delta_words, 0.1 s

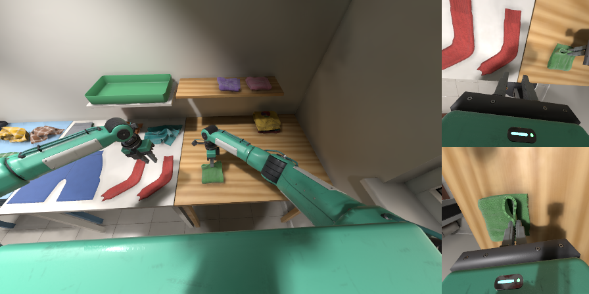R -51 744 456, 1 95 -31, -6 31 95, 5. L -326 580 377, 17 99 2, 98 -17 5, 30. Base. Head -3 52. Camera 792, 0 79 62, 100 0 0

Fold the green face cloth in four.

R down 12 away 6 tipnear 2 close 2 L right 0 B500500500
